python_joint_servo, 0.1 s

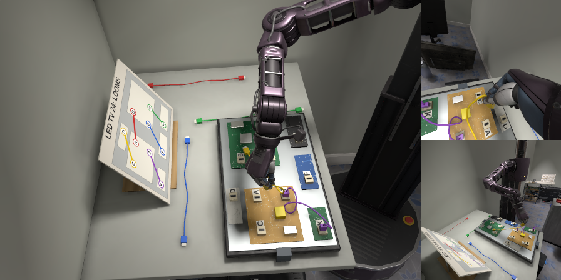R joints 49 58 -63 89 62 -50 47, 537 -262 218, -11 31 -94, 97 -15 -16, 0, tips 13 35 106, 14 44 106, 6 38 53, -9 36 47, -18 35 43. Torso joints 870. Base. Camera 1019 -71 1040, -50 -38 -78, -55 83 -6
arm.servo_j([0.856, 1.007, -1.099, 1.559, 1.081, -0.875, 0.824])
arm.gripper.move(0.000)
arm.move_thumb(0.013, 0.035, 0.106)
arm.move_index(0.014, 0.044, 0.106)
arm.move_middle(0.006, 0.038, 0.053)
arm.move_ring(-0.009, 0.036, 0.047)
arm.move_little(-0.018, 0.035, 0.043)
torso.move(0.870)
base.move(0.000, 0.000, 0.000)

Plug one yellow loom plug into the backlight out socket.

arm.servo_j([0.839, 0.949, -1.070, 1.402, 1.233, -0.800, 0.774])
arm.move_thumb(0.014, 0.058, 0.097)
arm.move_index(0.018, 0.023, 0.096)
arm.move_middle(0.006, 0.037, 0.053)
arm.move_little(-0.018, 0.034, 0.043)
